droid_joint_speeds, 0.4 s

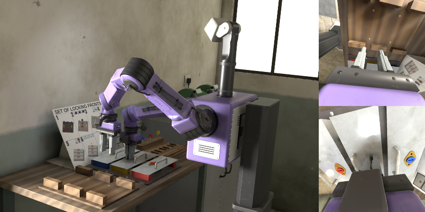R joints 78 19 92 87 -67 -107 13, 502 -16 47, 0 0 -100, 100 -3 0, 8. L joints 149 41 27 116 -36 -72 -30, 449 240 158, 0 0 -100, 100 -5 0, 36. Torso joints 742. Base. Camera -502 1572 667, 47 -86 -19, -87 -48 6

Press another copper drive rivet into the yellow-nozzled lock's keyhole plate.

[0.02, 0.01, -0.01, 0.02, 0.01, 0.00, 0.01, 0.99, 0.01, 0.00, 0.00, 0.01, -0.01, 0.00, 0.00, 0.62, 0.001, 0.000, 0.000, 0.000]
